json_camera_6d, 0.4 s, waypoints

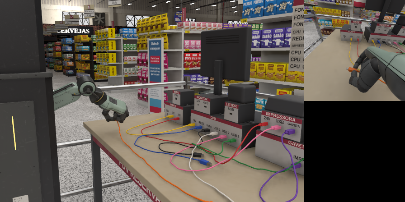R -169 98 1337, -6 78 62, 99 -5 16, 0, tips 23 42 128, 24 68 131, 8 53 76, -14 50 68. Base. Camera 382, -1 -98 -18
{"arm": {"position": [-0.169, 0.098, 1.337], "rotation": [-0.158, -0.623, 0.766, 0.986, -0.051, 0.162], "gripper": 0.000, "thumb": [0.023, 0.042, 0.128], "index": [0.024, 0.068, 0.131], "middle": [0.008, 0.053, 0.076], "ring": [-0.014, 0.050, 0.068]}, "base": [0.000, 0.000, 0.000]}

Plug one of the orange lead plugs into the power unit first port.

{"arm": {"position": [-0.103, 0.045, 1.328], "rotation": [0.111, -0.628, 0.770, 0.990, 0.004, -0.139], "gripper": 0.000, "thumb": [0.026, 0.062, 0.117], "index": [0.029, 0.048, 0.118], "middle": [0.008, 0.055, 0.075], "ring": [-0.014, 0.052, 0.067]}, "base": [0.000, 0.000, 0.000]}
